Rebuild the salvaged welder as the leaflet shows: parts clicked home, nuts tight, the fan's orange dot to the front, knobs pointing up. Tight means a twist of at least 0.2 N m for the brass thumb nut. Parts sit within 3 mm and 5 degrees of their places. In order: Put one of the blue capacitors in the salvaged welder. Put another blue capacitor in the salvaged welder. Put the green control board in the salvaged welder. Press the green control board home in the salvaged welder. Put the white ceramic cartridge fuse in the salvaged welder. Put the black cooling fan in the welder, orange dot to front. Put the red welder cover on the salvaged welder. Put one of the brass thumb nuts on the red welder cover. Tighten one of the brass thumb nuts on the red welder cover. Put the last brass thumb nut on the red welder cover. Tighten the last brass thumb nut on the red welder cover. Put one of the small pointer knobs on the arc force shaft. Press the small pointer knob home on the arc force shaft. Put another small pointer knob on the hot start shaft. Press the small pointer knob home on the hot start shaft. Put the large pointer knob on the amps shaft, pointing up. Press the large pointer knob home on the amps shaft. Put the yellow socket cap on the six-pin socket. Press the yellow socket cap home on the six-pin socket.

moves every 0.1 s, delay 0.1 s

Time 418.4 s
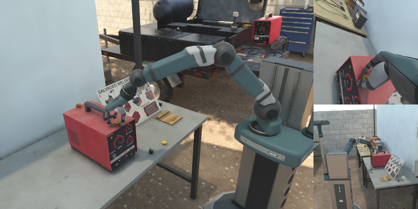C526 R452639483500600500400500496018t515523624i515569625m507543574e566563491

R504499529500505500500
R490501524
R483500509
R486500486500498500500
R495500472500495500500
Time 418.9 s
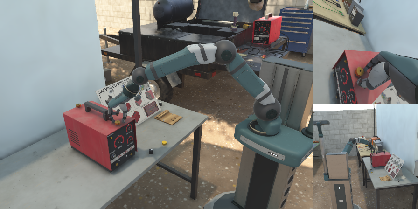C526 R452639491500600500400500501017t515525624i515569625m507543574e566563493

R510500477t502501500
R518500492t503504499
R515500515500503500500
R504499529500505500500
R490501524500504500500
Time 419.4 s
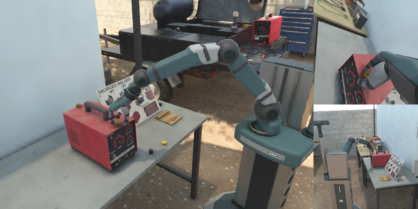C526 R456638485500600500400500498018t515525624i516572626m507543574e569561491

R483500509t500499500
R486500486500498500500
R495500472500495500500
R510500477500496500500
R518500492t503505500
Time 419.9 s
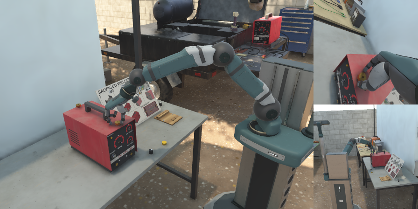C526 R451639486500600500400500498021t513520624i515569625m507543574e565564491

R515500515500503500500t501502500
R504499529500505500500
R490501524
R483500509
R486500486500498500500
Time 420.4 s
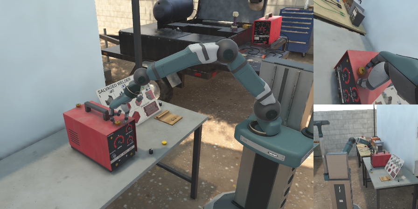C526 R454639491500600500400500501018t515525624i515571626m507543574e568562493

R496500472500495500500
R510499478
R518500492t503504500
R515500515500503500500
R504499529500505500500
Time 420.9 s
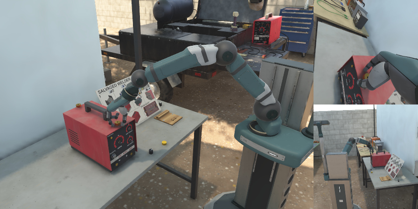C526 R454639483500600500400500496017t515524624i515569625m507543574e568561491

R490501524t499500500
R482500509
R485500486500498500500
R494500471500496500500
R500499477500496501500t503501500
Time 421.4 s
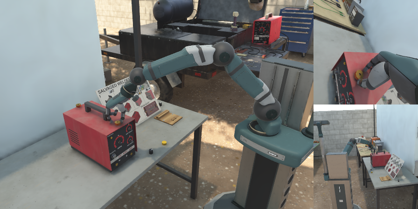C526 R451639490500600500400500501017t515525624i515569625m507543574e565564492

Rt505505500
hold
Rt501501500
R502500499
R511500499
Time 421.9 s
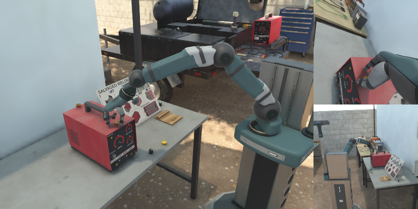C526 R450639483500600500400500496017t516525625i515569625m507543574e565564490

R519499503499501500500
R515499516499504500500
R503500529500505499500
R489501525500504499500t499500500
R483500510500501500500
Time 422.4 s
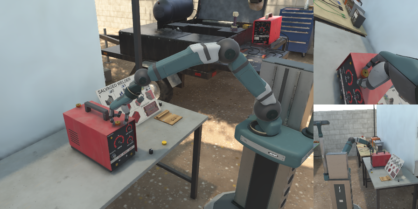C526 R455638488500600500400500500019t516525624i516574626m507543574e569561492

R486500485500497500500
R496500471500495500500
R510500478
R518500493t505504500
R515500515500502500500t502502500
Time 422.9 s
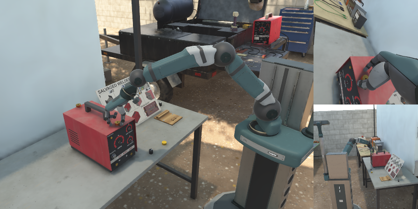C526 R451638484500600500400500498020t513522625i515569625m507543574e566563491

R504499529500505500500t501500500
R490501524
R483500509t499500500
R486500486500497500500
R495500471500495500500
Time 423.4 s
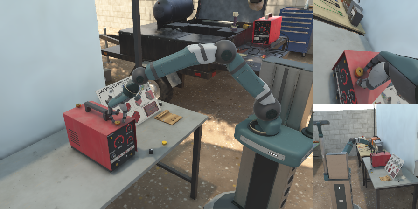C526 R452638491500600500400500502017t516524625i515569625m507543574e566563493

R510500477
R518500493t504504499
R515500515500502500500
R504499529500505500500t501500500
R490501524
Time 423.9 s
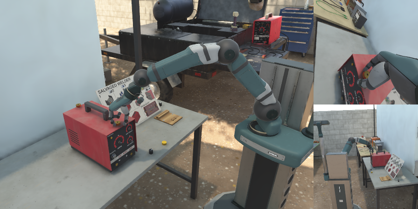C526 R455638484500600500400500498017t515524624i515569625m507543574e569561491

R483500509
R486500486500498500500
R496500471500495500500
R510499477t502502500
R518500492t503505499
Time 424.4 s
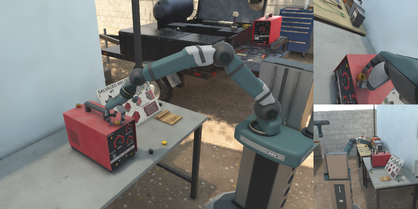C526 R450639487501600500400501500021t512521625i515569625m507543574e565564491

R515500515500502500500t501502500
R504499529500505500500
R490501525
R483500509
R486500486500498500500
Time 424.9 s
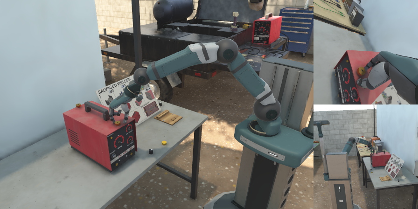C526 R454638491500600500400500502017t515525625i515571626m507543574e568562493

R495500471500495500500
R510500477
R518500492t503504499
R515500515500502500500
R504499529500505500500
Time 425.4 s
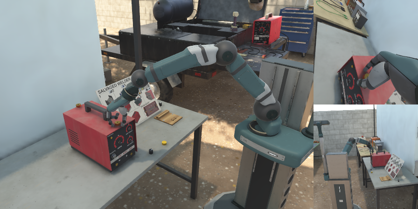C526 R454639483500600500400500497017t515524625i515569625m507543574e568561491

R490501525
R483500509t500499500
R486500486500498500500
R495500471500495500500
R510500477
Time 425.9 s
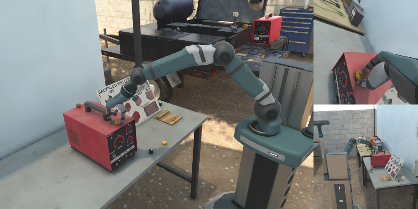C526 R450639489501600500400501501019t513523624i515569625m507543574e565564492

R518500492t503505500
R515500516500503500500t501502500
R504499529500505500500t500501500
R490501524
R483500509
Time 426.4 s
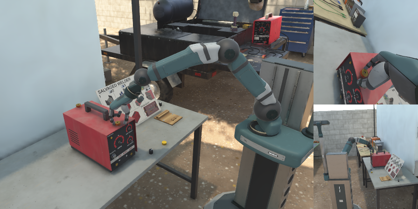C526 R455638488500600500400500500020t515525624i516575626m507543574e569561492

R486500486500498500500
R496500471500495500500
R510499477
R518499493t503504500
R515500515500503500500t501501500
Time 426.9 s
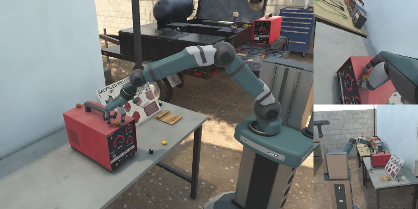C526 R452638483500600500400500497018t514523624i515569625m507543574e566563491

R504500529500505500500
R490501524
R483500511i499493499
R485500486500498500500i500498500
R495501471500495500500
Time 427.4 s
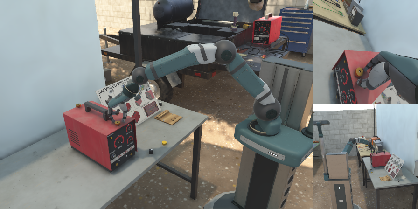C526 R452638491500600500400500502017t515524624i515569625m507543574e566563493

R510499478
R518499493t503505500
R515500515500503500500t501502500
R506500529500505500500
R501501524500504500500
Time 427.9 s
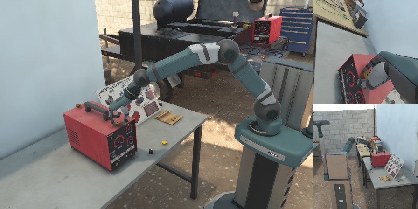C526 R455638485500600500400500498018t515525624i516572626m507543574e569561491

hold
R501499502i500497499
hold
hold
Rt500499500i500501500
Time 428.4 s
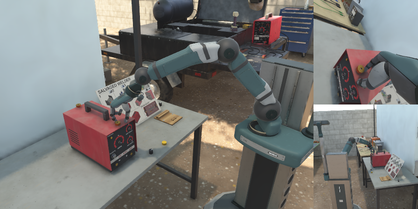C526 R456639491500600500400500502016t515525624i515569625m507543574e569560493

R494500500
R484500501
R482500492500498500500
R490501476500496500500
R504500472500495500500
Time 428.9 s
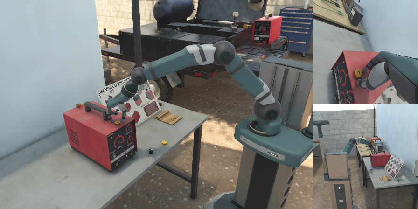C526 R451639490500600500400500501018t515524624i516569625m507543574e565564493

R515499483t503504499
R517500504500501500500
R511499525500504500500t500501500
R497500527500505500500
R485501518i499493499
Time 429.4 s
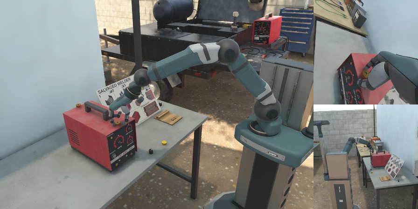C526 R455638487500600500400500499020t515524624i516575626m507543574e569561492

R483500497500500500500
R490500476500496500500i500499500
R501500476500496500500
R507499493500499500500t504504500
R508500506500501500500t503504499
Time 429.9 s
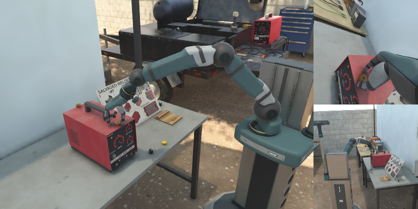C526 R451639485500600500400500498020t513521625i515569625m507543574e565564491

Rt501501500
R502499501
hold
hold
hold
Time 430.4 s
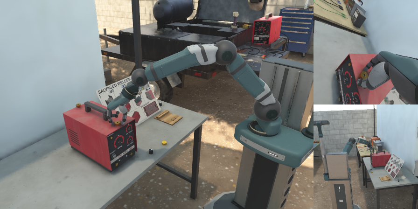C526 R453638486500600500400500499018t515524624i515569625m507543574e567562492

R500501501504495500500t500499500i500501500
R500502501507490501500
R500501501509488501500
R500501500509488501500
R500501500509488502500
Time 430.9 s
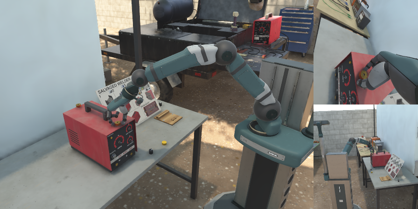C526 R453639487499600508401500487019t515523625i515570625m507543574e567562491

R501501499508489502500
R501499499508489502500
R501500499508489502500
R501501499509489503500
R501501498509489504500
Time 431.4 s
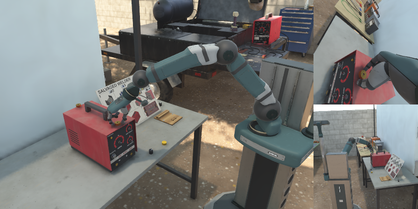C526 R453639487492597523406500467019t515523624i515570625m507543574e568562491

R501500498508490504500
R501500499506492503500
R500500499504495502500
hold
R500500500500500500500
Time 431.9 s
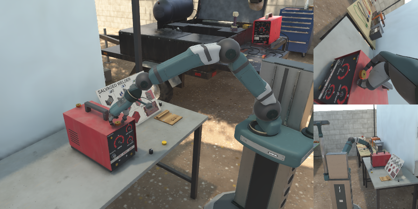C526 R453639487482593533412500452019t515523624i515570625m507543574e570560490

Rt500505500i500496500
hold
Rt500505500i500496500
Rt500505500i500495500
Rt500505500
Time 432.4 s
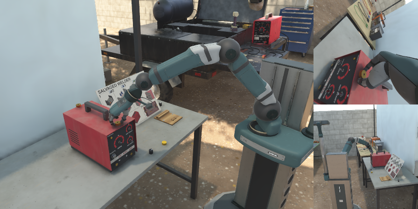C526 R453639487482593533412500452013t515528624i516567625m507543574e570560490

Rt500502500i499500500
Rt500506498i501493498
Rt501513496i502486496m500500497
Rt501519493i503480493
R500499500498503499500m500500497
R500499500495506498500t501519494m500500497
R499499501494507497500t502519494m500500497
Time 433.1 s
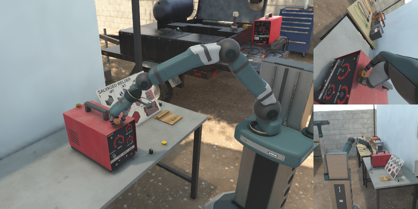C526 R453639487483593532412500453008t515531624i515564625m507544571e569560490

R499499501494508497500m500500497
R500499502494508497500
R500499502494508498500m500500497
R500499502494508498500
R500499502494508498500
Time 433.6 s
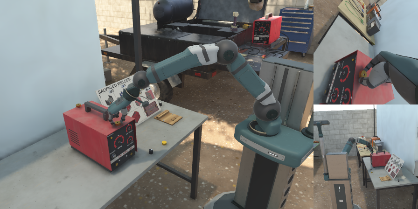C526 R453639487491597523406500466008t513531624i515564625m507544567e568562491

Rt506519494m500500497
R500499502499502499500
hold
Ri503482494m500501499
R501499501499501500500t507524491i504478492
